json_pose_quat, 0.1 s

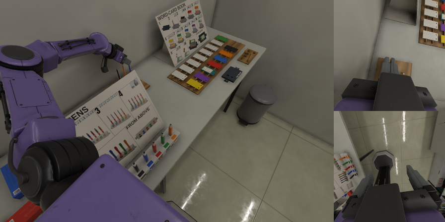R 380 -187 416, 0 0 -100, 0 -100 0, 94. L 569 639 127, 61 -3 -79, -4 -100 0, 4. Base. Head 36 54. Camera 109 43 670, 48 35 -81, 59 -81 0
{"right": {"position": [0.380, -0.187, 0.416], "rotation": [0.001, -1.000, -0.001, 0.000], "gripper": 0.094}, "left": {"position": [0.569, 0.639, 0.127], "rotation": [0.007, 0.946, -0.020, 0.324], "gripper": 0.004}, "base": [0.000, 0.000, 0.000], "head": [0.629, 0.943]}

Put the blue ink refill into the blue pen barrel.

{"right": {"position": [0.380, -0.188, 0.416]}, "left": {"position": [0.569, 0.639, 0.136], "gripper": 0.000}, "head": [0.626, 0.941]}
